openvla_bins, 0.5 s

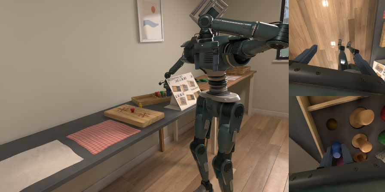R 250 -8 1932, 8 96 25, -41 -20 89, 27. L 295 -136 902, 7 97 25, -42 -20 89, 110. Base. Camera 1336, -8 -97 -25

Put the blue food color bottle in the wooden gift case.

128 130 128 128 128 128 98 128 128 128 128 128 128 255 128 128 128
